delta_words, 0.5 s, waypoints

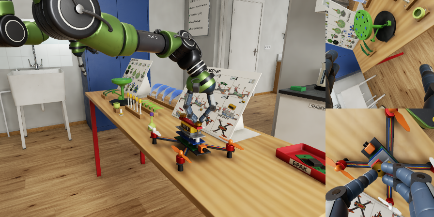R 116 228 687, -3 100 2, -97 -3 25, 5, tips 0 -12 145, 12 11 146, -12 10 147. L -390 83 1196, 21 70 68, -21 72 -66, 126, tips 0 75 145, 12 -74 147, -12 -74 147. Base. Camera 1148, 0 27 96, 100 1 0

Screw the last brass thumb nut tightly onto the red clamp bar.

R left 1 down 3 near 3 tipaway 1 cw 78 tipleft 1 open 1t500499500i500500500m500501500 L right 0 tipaway 0
